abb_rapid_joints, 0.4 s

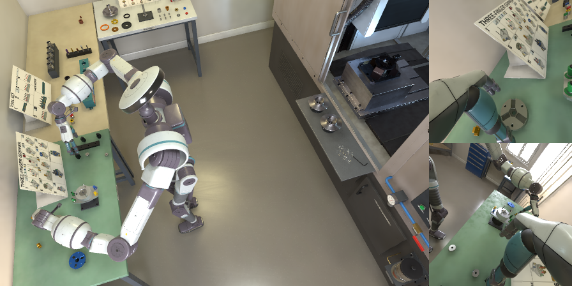R joints 68 68 -70 109 107 -62 -54, 543 -270 192, 0 0 -100, 8 100 0, 106, tips 21 -7 154, 30 117 157, 6 122 155. L joints 55 38 -53 88 60 -58 -3, 753 143 85, -1 -1 -100, -76 65 0, 114, tips 22 9 153, 30 -125 155, 6 -125 154. Torso joints 567. Base. Camera -76 993 1805, -11 -52 -84, -96 28 -5
T_ROB_R: MoveAbsJ [67.8,67.9,-69.7,109.3,106.8,-62.4,-53.7], vmax, fine, tool0;
T_ROB_R: g_MoveTo 105.8;
T_ROB_R: Set_thumb [21.0,-6.8,153.6];
T_ROB_R: Set_index [29.9,117.0,157.1];
T_ROB_R: Set_middle [5.7,121.7,154.9];
T_ROB_L: MoveAbsJ [54.7,37.7,-53.3,87.7,59.7,-58.2,-3.1], vmax, fine, tool0;
T_ROB_L: g_MoveTo 114.2;
T_ROB_L: Set_thumb [21.7,9.4,153.2];
T_ROB_L: Set_index [29.8,-124.9,154.8];
T_ROB_L: Set_middle [5.8,-125.4,154.2];
Set_torso [567.3];
Set_base [0.0,0.0,0.0];

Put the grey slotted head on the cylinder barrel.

T_ROB_R: MoveAbsJ [67.7,67.9,-69.7,109.3,106.8,-62.4,-53.7], vmax, fine, tool0;
T_ROB_R: g_MoveTo 106.0;
T_ROB_R: Set_thumb [21.1,-6.7,153.7];
T_ROB_R: Set_index [29.7,121.9,154.8];
T_ROB_R: Set_middle [5.8,121.9,154.9];
T_ROB_L: MoveAbsJ [53.2,36.6,-53.6,84.5,59.0,-55.3,-5.2], vmax, fine, tool0;
T_ROB_L: g_MoveTo 114.1;
T_ROB_L: Set_thumb [21.6,9.5,153.1];
T_ROB_L: Set_index [29.7,-125.9,154.7];
T_ROB_L: Set_middle [5.8,-124.8,154.3];
Set_base [0.0,0.1,0.0];
